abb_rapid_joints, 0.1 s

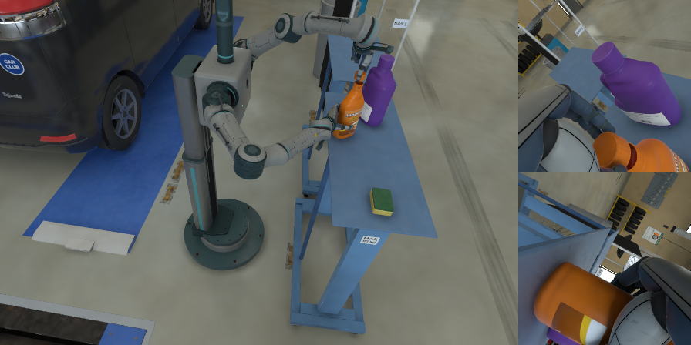R joints 89 59 83 116 137 11 41, 566 -2 1066, 86 43 -27, -45 89 -1, 56, tips 15 13 122, 21 84 123, 4 85 123, -12 85 119, -29 101 98. L joints 136 -16 50 35 6 -157 170, 565 3 1281, 0 1 -100, -27 -96 -1, 33, tips 15 -20 122, 23 -67 123, 7 -68 123, -8 -28 64, -17 -31 57. Torso joints 833. Camera 373 -1104 1845, -10 68 -73, 98 19 4
T_ROB_R: MoveAbsJ [88.8,59.0,82.6,115.6,137.1,10.9,40.9], vmax, fine, tool0;
T_ROB_R: g_MoveTo 55.9;
T_ROB_R: Set_thumb [15.4,13.5,122.1];
T_ROB_R: Set_index [21.4,83.8,123.3];
T_ROB_R: Set_middle [4.0,85.0,123.0];
T_ROB_R: Set_ring [-12.2,85.1,119.4];
T_ROB_R: Set_little [-28.7,101.4,97.9];
T_ROB_L: MoveAbsJ [136.1,-15.9,49.9,34.5,5.9,-157.2,170.4], vmax, fine, tool0;
T_ROB_L: g_MoveTo 32.6;
T_ROB_L: Set_thumb [15.2,-19.8,122.2];
T_ROB_L: Set_index [23.4,-67.3,122.9];
T_ROB_L: Set_middle [6.8,-67.5,123.3];
T_ROB_L: Set_ring [-7.6,-28.3,64.5];
T_ROB_L: Set_little [-16.6,-30.7,56.5];
Set_torso [832.8];

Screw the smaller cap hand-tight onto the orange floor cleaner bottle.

T_ROB_R: MoveAbsJ [88.7,59.2,82.8,115.8,137.2,10.8,40.9], vmax, fine, tool0;
T_ROB_R: g_MoveTo 41.0;
T_ROB_R: Set_thumb [18.1,50.5,111.2];
T_ROB_R: Set_index [19.8,60.4,121.3];
T_ROB_R: Set_middle [4.0,73.4,121.2];
T_ROB_R: Set_ring [-12.2,80.3,119.3];
T_ROB_R: Set_little [-28.6,101.6,97.9];
T_ROB_L: MoveAbsJ [136.4,-15.8,50.0,35.0,5.8,-157.0,170.5], vmax, fine, tool0;
T_ROB_L: g_MoveTo 17.0;
T_ROB_L: Set_thumb [15.9,-37.6,118.1];
T_ROB_L: Set_index [23.2,-60.1,122.0];
T_ROB_L: Set_middle [5.7,-56.2,119.3];
T_ROB_L: Set_ring [-7.8,-28.4,62.9];
T_ROB_L: Set_little [-16.6,-31.0,57.9];
